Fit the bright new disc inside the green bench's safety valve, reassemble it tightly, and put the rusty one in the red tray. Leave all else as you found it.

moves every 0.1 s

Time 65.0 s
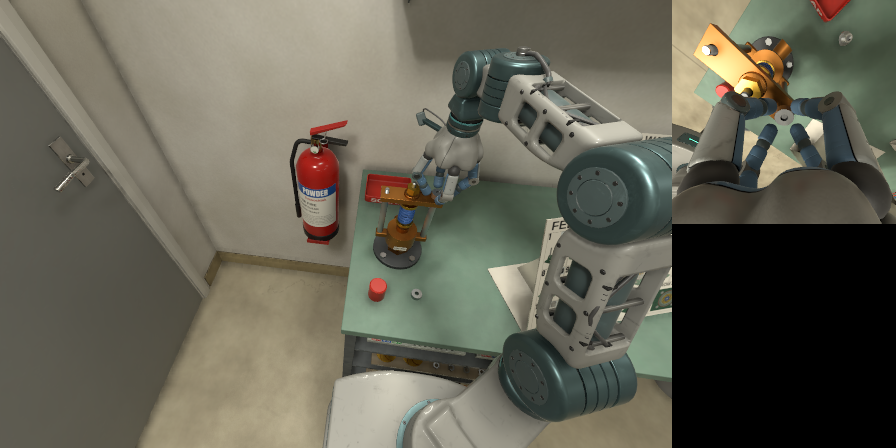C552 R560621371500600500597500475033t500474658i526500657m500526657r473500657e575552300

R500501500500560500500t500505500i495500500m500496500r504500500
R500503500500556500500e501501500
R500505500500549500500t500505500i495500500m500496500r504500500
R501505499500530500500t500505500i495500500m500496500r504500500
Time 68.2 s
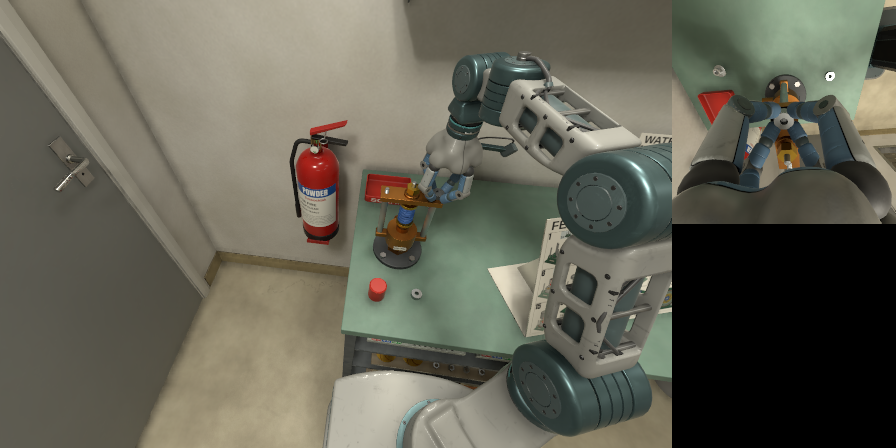C552 R560622371500600500420500440020t500481657i519500657m500520657r480500657e576554301

R500499500500470500500t500503499i495500498m500495498r505500498
R500498500500492500500t500499500i501500500m500501500r499500500
R500497500500519500500t500497500i503500500m500503500r497500500
R500496500500541500500t500496500i505500500m500505500r496500500
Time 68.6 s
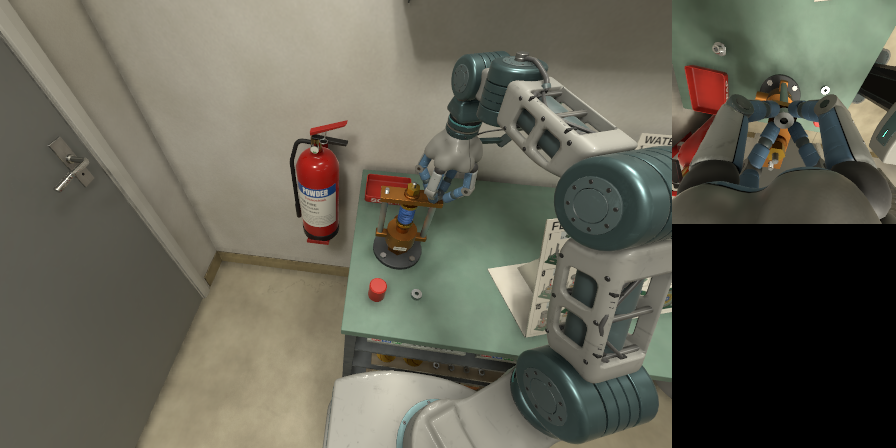C552 R560622371500600500435500424024t500479658i521500658m500522657r478500657e576555300

R500496500500553500500
R500499500500558500500t500497500m500502500
R500500500500560500500i502500500
R500500500500560500500m500501500r499500500
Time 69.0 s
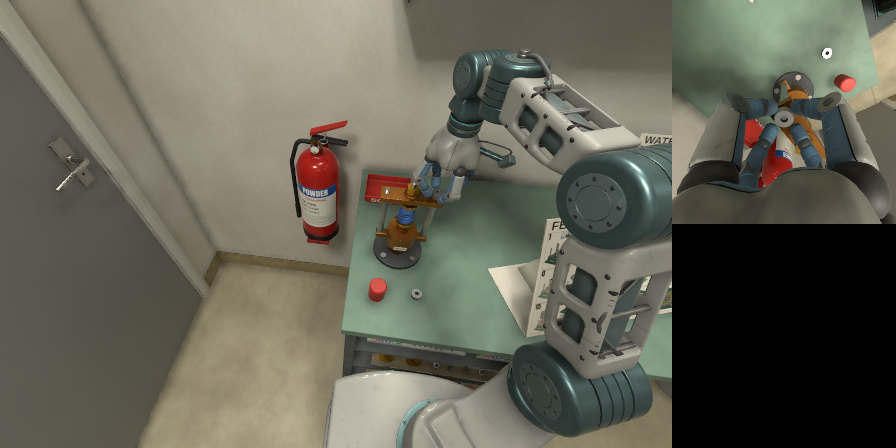C552 R560621371500600500400500493032t500475657i525500658m500526657r475500657e576554300

R500500500500560500500t500499500e500501500
R500500500500561500500
R500500500500560500500
R500500500500560500500
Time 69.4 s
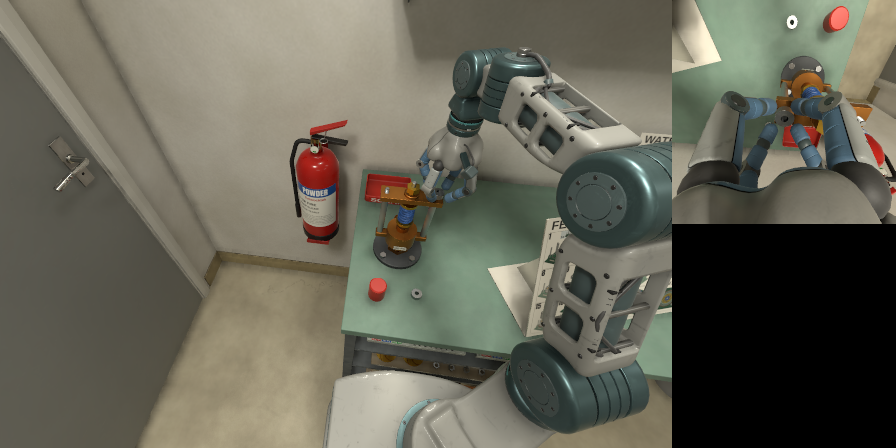C552 R560621371500600500441500581034t500474657i526500658m500526657r474500657e575553301

R500500500500560500500
R500500500500560500500
R500500500500560500500e501502501
R500500500500560500500
